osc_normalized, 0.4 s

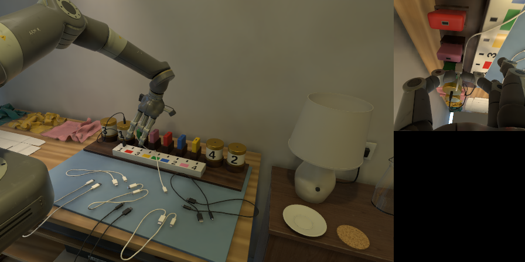R 775 121 142, 9 35 -93, -100 -1 -10, 9, tips 0 -19 159, 30 94 177, 0 14 161, -30 94 177. Base. Camera -70 -422 627, 84 30 -45, 35 -93 4

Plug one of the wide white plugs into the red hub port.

[-0.285, 0.215, 0.014, 0.002, -0.109, -0.002, 1.00, 0.000, 0.000, 0.000, 0.000, 0.000, 0.000, 0.000, 0.000, 0.000, 0.000, 0.000, 0.000, 0.000, 0.000, 0.000]
